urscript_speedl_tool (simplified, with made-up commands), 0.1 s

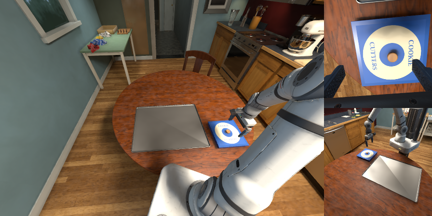R 459 584 359, 0 100 0, -7 0 100, 110. Base. Camera 1517, 0 75 66, 100 0 0

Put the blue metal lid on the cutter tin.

halt
